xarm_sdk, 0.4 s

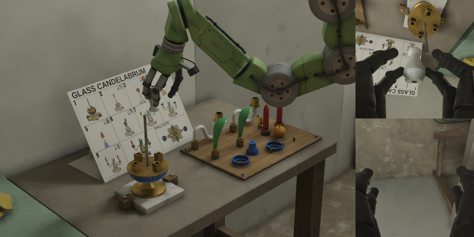R 390 -424 975, 0 0 -100, 6 100 0, 126, tips 18 -74 147, 18 74 147, -18 74 147, -18 -74 147. L 452 441 1098, 35 7 -94, -22 98 -1, 52, tips 18 34 147, 18 -34 146, -18 -24 149, -18 24 149. Base. Camera -709 1431 1692, 68 -62 -40, -68 -73 -3
right.set_servo_cartesian([389.9, -423.7, 975.0, 179.8, -0.1, 176.8])
right.set_gripper_position(850)
right.move_thumb(18.4, -73.8, 146.7)
right.move_index(18.4, 73.7, 146.7)
right.move_middle(-18.4, 73.7, 146.7)
right.move_ring(-18.4, -73.7, 146.7)
left.set_servo_cartesian([452.2, 440.7, 1098.2, -179.2, 20.7, -167.0])
left.set_gripper_position(349)
left.move_thumb(18.4, 33.9, 146.7)
left.move_index(18.4, -33.8, 146.3)
left.move_middle(-18.4, -24.0, 149.3)
left.move_ring(-18.4, 23.9, 149.3)
base.move(0.0, 0.0, 0.0)

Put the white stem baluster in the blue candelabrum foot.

right.set_servo_cartesian([389.7, -423.4, 975.2, 179.7, -0.1, 176.8])
right.move_index(18.4, 73.6, 146.7)
right.move_middle(-18.4, 73.6, 146.7)
left.set_servo_cartesian([457.5, 475.7, 1099.1, -180.0, 20.9, -170.6])
left.set_gripper_position(348)
left.move_thumb(18.4, 33.6, 146.0)
left.move_index(18.4, -34.1, 146.3)
left.move_middle(-18.4, -11.4, 146.2)
left.move_ring(-18.4, 11.4, 146.2)
base.move(-0.1, -0.1, 0.0)
